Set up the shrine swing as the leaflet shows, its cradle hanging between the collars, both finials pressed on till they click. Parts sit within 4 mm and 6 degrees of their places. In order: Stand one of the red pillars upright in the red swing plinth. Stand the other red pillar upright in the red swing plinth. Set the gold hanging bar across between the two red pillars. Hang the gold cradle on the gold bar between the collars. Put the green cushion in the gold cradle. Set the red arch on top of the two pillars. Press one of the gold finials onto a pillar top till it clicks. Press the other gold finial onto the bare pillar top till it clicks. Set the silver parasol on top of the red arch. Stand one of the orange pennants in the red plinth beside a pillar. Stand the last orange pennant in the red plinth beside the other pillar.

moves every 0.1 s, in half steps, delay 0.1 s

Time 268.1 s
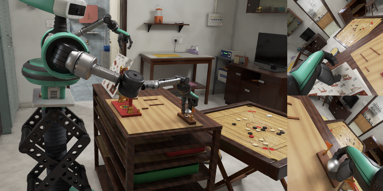C517 R564626601500600499564500577046t515515624i524576625m506576625r490540562l479539556e489570523 L469552708508600503407508464036t515479624i524427626m507428625r490460566l479461560e367545699

Rt500512498r500500497l500500498
hold
R498498500r500501497l500500498
R498494500
R500490498r500501498l500501498
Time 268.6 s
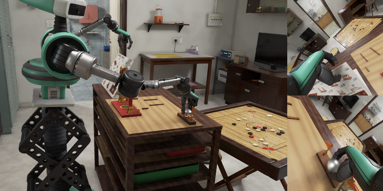C517 R564626601500600499564500577046t515515624i524576625m506576625r490540559l479540554e489570523 L469552708508600503407508464036t515479624i524427626m507428625r490460566l479461560e367545699

R500482498
R500476500
R500470500r499501499l500501499
R500468500
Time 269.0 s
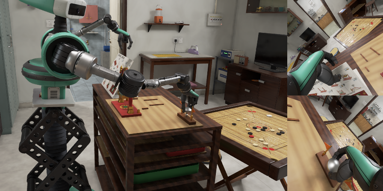C517 R564622600500600499564500577046t515515624i524576625m506576625r490541557l478540552e490569522 L469552708508600503407508464036t515479624i524427626m507428625r490460566l479461560e367545699

R500468500
R500478500t501513499r500501499l500501499
R500486500
hold
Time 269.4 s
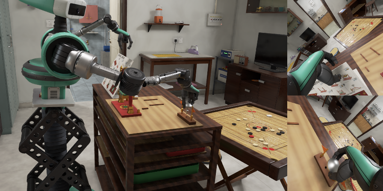C517 R564617600500600499564500577046t515515624i524576625m506576625r490542556l478542551e490567521 L469552708508600503407509464036t515479624i524427626m507428625r490460566l479461560e367545699

hold
hold
hold
R498498500
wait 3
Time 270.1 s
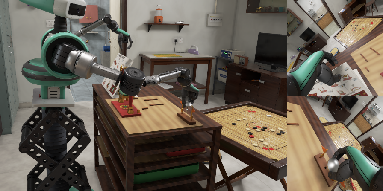C517 R563616601500600499564500577046t515515625i524576625m506576625r490542556l478542551e490567521 L469552708508600503407508464036t515479624i524427626m507428625r490460566l479461560e367545699

R496490498500498500500e502490492
R488478498500494500500
R476460500500488500500
R460452506500482500500
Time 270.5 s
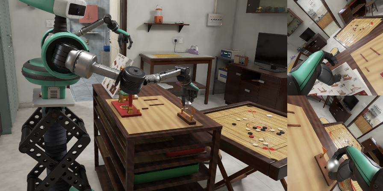C517 R561612600500600499560500580046t515515625i524576625m506576625r490542556l478542551e491565518 L469552708508600503407508464036t515479624i524427626m507428625r490460566l479461560e367545699

R446444514500480500500
R434442522500480500500
R426442528500480502500
R422444532500480502500
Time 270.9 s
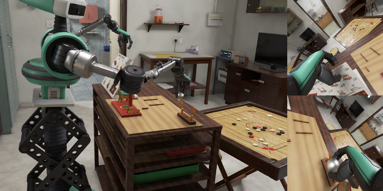C517 R548600605501600500548500588046t515515625i524576625m506576625r490542556l478542551e491563513 L469552708508600503407508464036t515479624i524427626m507428625r490460566l479461560e367545699

R422446532500482500500
R420448532498482500500
R420448532498482502500e506480506
R422446534500480502500
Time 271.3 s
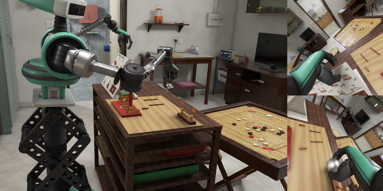C517 R531589611501600499535501594046t515515625i524576625m506576625r490542556l478542551e492560513 L469552708508600503407508464036t515479624i524427626m507428625r490460566l479461560e367545699

R422446534500480500500
R422446534500480500500
R422448532498482502500
R422448532498482502500
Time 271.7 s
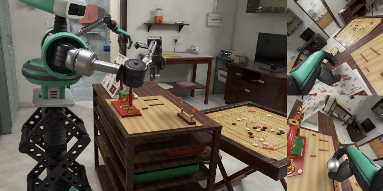C517 R514577619501600499521501598046t515515625i524576625m506576625r490542556l478542551e493556517 L469552708508600503407508464036t515479624i524427626m507428625r490460566l479461560e367545699

R422448532500480500500
R422446534500480500500
R422446534500482500500
R422448532500482500500e502468542
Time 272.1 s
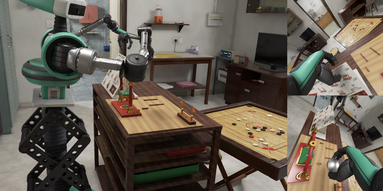C517 R497566626502600498507501600046t515515625i524576625m506576625r490542556l478542551e494552525 L469552708508600503407508464036t515479624i524427626m507428625r490460566l479461560e367545699

R422452532500482500500
R424460532500482500500
R432474530500486500500
R444490526500488500500
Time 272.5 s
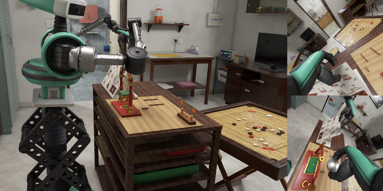C517 R481557633503600499495502600046t515515625i524576625m506576625r490542556l478542551e494546535 L468552708508600503407508464036t515479624i524427626m507428625r490460566l479461560e367545699

R462502520502492500500t502513498r500501500
R476508512502496500500
R488506506
hold
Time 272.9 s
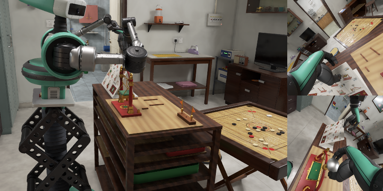C517 R475558636503600499491501600046t516515625i524576625m506576625r490543556l478542551e493547538 L469552708508600503407508464036t515479624i524427626m507428625r490460566l479461560e367545699

hold
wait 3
R500500498
R502502498500500502500
R502504500
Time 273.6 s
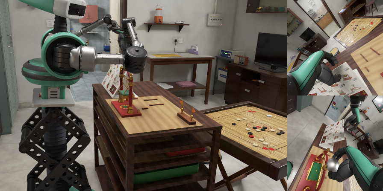C517 R475559636502600499491501600046t516515625i524576625m506576625r490543556l478542551e493547538 L469552708508600503407508464036t515479624i524427626m507428625r490460566l479461560e367545699

R502504500500500502500
R500506500
R500508500
R500510498t500513498
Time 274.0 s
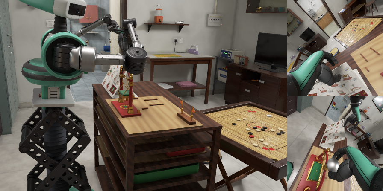C517 R475560636501600499491501600046t516515625i524576625m506576625r490543556l478542551e493548537 L469552708508600503407508464036t515479624i524427626m507428625r490460566l479461560e367545699

R500512498
R500514500
R500516500
R500514500
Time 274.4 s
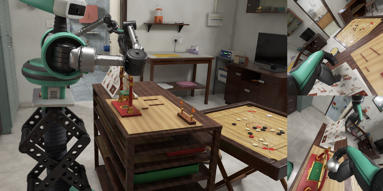C517 R475563636502600499491501600046t516515624i524576625m506576625r490543556l478542551e493550537 L469552708508600503407508464036t515479624i524427626m507428625r490460566l479461560e367545699

R498510500
R498506500
R500504500
hold
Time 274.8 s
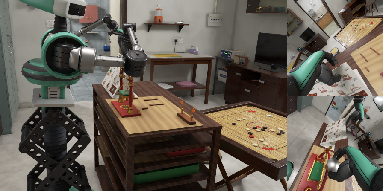C517 R475565636501600499491501600045t516515624i524576625m506576625r490543556l478542551e493551536 L468552708508600503407509464036t515479624i524427626m507428625r490460566l479461560e367545699

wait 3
Rt500506500i499497500m500497500
Rt500500501i500499500m500499500
Rt500499500i500501500m500501500
Rt500499500i500502500m500502500
Rt500499499i500503500m500503500
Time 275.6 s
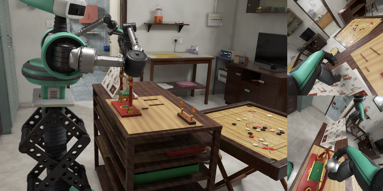C517 R475565636501600499491501600049t516513625i524577625m506577625r490543556l478542551e493551536 L468552708508600503407509464036t515479624i524427626m507428625r490460566l479461560e367545699

Rt500498500i500503500m500503500
Rt500493500i500508500m500508500r500498503l501498502
Rt500494500r500497504l500499503
Rt500496500r500499505l501498506
